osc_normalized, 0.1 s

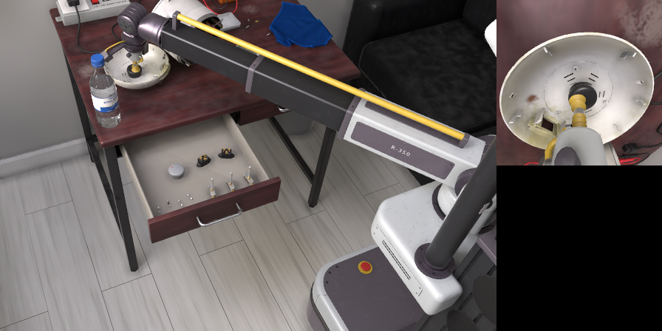R 826 593 131, 15 3 -99, 85 50 15, 40. Camera -392 863 1155, 57 -31 -76, -42 -90 6

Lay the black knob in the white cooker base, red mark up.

[-0.005, -0.004, 0.058, 0.000, 0.000, 0.000, -1.00]
